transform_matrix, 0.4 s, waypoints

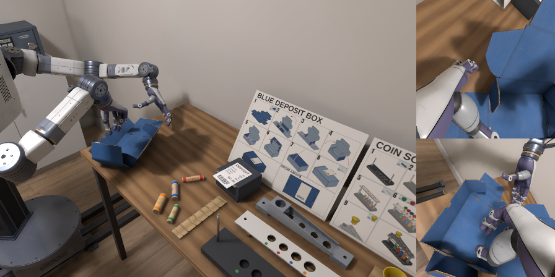R 561 -42 916, -3 -19 -98, 27 94 -19, 27, tips 15 27 124, 24 71 126, 7 67 126, -10 41 64, -21 39 58. L 663 135 862, -38 -73 -56, -87 6 49, 96, tips 15 36 106, 21 -130 107, 4 -131 108, -13 -131 105, -31 -125 83. Base. Camera 962 -979 1553, -3 81 -58, 100 4 0
right matrix: -0.962 0.271 -0.034 0.561 0.272 0.944 -0.186 -0.042 -0.018 -0.188 -0.982 0.916; gripper: 0.027; thumb: 0.015 0.027 0.124; index: 0.024 0.071 0.126; middle: 0.007 0.067 0.126; ring: -0.010 0.041 0.064; little: -0.021 0.039 0.058
left matrix: 0.328 -0.867 -0.376 0.663 -0.675 0.064 -0.735 0.135 0.661 0.495 -0.564 0.862; gripper: 0.096; thumb: 0.015 0.036 0.106; index: 0.021 -0.130 0.107; middle: 0.004 -0.131 0.108; ring: -0.013 -0.131 0.105; little: -0.031 -0.125 0.083
base: 0.000 0.000 0.000

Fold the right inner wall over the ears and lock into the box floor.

right matrix: -0.829 0.559 -0.017 0.538 0.559 0.828 -0.044 -0.015 -0.011 -0.046 -0.999 0.915; gripper: 0.026; index: 0.024 0.068 0.126; middle: 0.007 0.068 0.126; ring: -0.010 0.040 0.066; little: -0.021 0.039 0.059
left matrix: 0.402 -0.775 -0.488 0.678 -0.706 0.077 -0.704 0.143 0.583 0.628 -0.516 0.870; index: 0.021 -0.129 0.107; ring: -0.013 -0.130 0.105
